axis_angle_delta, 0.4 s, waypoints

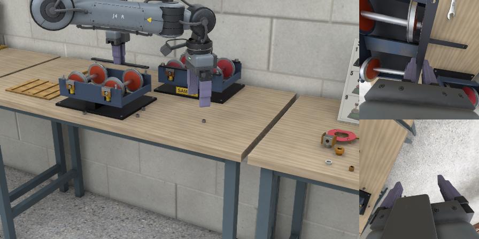R 160 -247 210, 0 0 -100, 0 -100 0, 94. L 45 401 149, 0 0 -100, 70 71 0, 19. Base. Camera -216 -1363 638, 26 88 -39, 96 -28 0

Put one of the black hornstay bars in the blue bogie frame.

right position: 0.0 0.0 0.0
left position: 0.1 0.0 -0.2; rotation: -0.01 0.04 1.00 0.5; gripper: 1.0
